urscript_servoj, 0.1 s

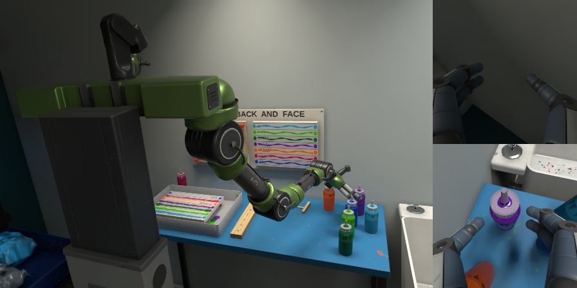R joints 22 33 63 1 -41 120, 740 -560 91, 22 -67 -71, -94 -35 4, 65, tips 0 -42 145, 12 41 146, -12 41 146. L joints 20 62 101 0 -80 0, 758 464 775, 80 29 53, 50 18 -85, 65, tips 0 41 145, 12 -41 146, -12 -41 146. Torso joints 644. Base. Camera -678 -573 805, 87 39 -30, 38 -92 -10
servoj([0.3772, 0.5804, 1.1048, 0.0228, -0.7193, 2.0895]) # right
rq_move(123) # right
set_thumb([0.000, -0.042, 0.145]) # right
set_index([0.012, 0.041, 0.146]) # right
set_middle([-0.012, 0.041, 0.146]) # right
servoj([0.3491, 1.0798, 1.7561, 0.0031, -1.4001, -0.0022]) # left
rq_move(123) # left
set_thumb([0.000, 0.041, 0.145]) # left
set_index([0.012, -0.041, 0.146]) # left
set_middle([-0.012, -0.041, 0.146]) # left
set_torso([0.644])
set_base([0.000, 0.000, 0.0000])

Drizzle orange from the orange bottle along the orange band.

servoj([0.3692, 0.4098, 1.4800, 0.1505, -0.8503, 1.9158]) # right
set_index([0.012, 0.040, 0.146]) # right
set_middle([-0.012, 0.040, 0.146]) # right
servoj([0.3493, 1.0799, 1.7581, 0.0034, -1.4018, -0.0022]) # left
rq_move(121) # left
set_thumb([0.000, 0.042, 0.145]) # left
set_base([0.000, 0.000, -0.0001])
